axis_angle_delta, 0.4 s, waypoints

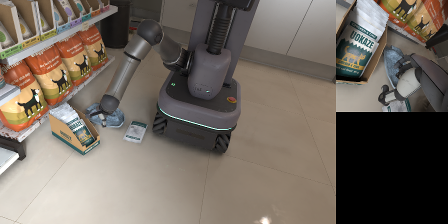R 339 -400 119, 0 0 -100, -76 -65 0, 31, tips 12 10 91, 13 69 91, 5 36 63, -8 34 55. Camera 1085 -10 829, -80 -11 -59, -24 96 16

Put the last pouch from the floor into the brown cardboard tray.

position: -4.2 11.2 -4.2; rotation: 0.00 0.01 -1.00 31.2; gripper: 3.1; thumb: 0.0 0.0 0.0; index: 0.0 0.0 0.0; middle: 0.0 0.0 0.0; ring: 0.0 0.0 0.0
